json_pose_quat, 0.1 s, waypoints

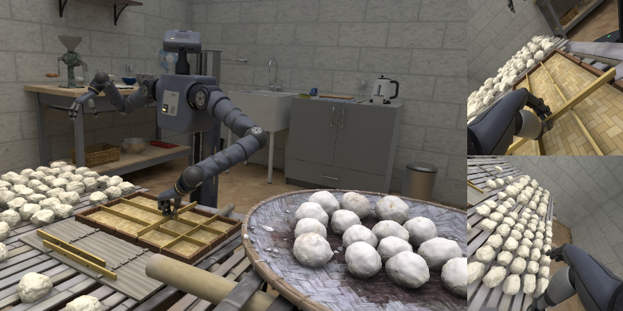R 382 -364 321, 0 0 -100, 100 0 0, 96, tips 15 -12 123, 21 106 124, 4 106 125, -13 107 122, -28 104 102. L 390 388 53, 2 -8 -100, -21 97 -9, 1, tips 15 -38 125, 24 -54 126, 7 -53 126, -10 -43 56, -21 -40 54. Base. Camera 1132 1427 623, -70 -67 -25, -71 71 6
{"right": {"position": [0.382, -0.364, 0.321], "rotation": [0.000, 0.707, 0.707, 0.000], "gripper": 0.096, "thumb": [0.015, -0.012, 0.123], "index": [0.021, 0.106, 0.124], "middle": [0.004, 0.106, 0.125], "ring": [-0.013, 0.107, 0.122], "little": [-0.028, 0.104, 0.102]}, "left": {"position": [0.390, 0.388, 0.053], "rotation": [0.003, -0.108, 0.993, -0.043], "gripper": 0.001, "thumb": [0.015, -0.038, 0.125], "index": [0.024, -0.054, 0.126], "middle": [0.007, -0.053, 0.126], "ring": [-0.010, -0.043, 0.056], "little": [-0.021, -0.040, 0.054]}, "base": [0.000, 0.000, 0.000]}

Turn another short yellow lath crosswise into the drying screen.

{"right": {"position": [0.383, -0.363, 0.322]}, "left": {"position": [0.390, 0.387, 0.047], "rotation": [0.001, -0.097, 0.994, -0.041], "gripper": 0.000, "thumb": [0.017, -0.054, 0.119], "index": [0.022, -0.048, 0.123], "middle": [0.006, -0.046, 0.122], "ring": [-0.010, -0.043, 0.055]}}
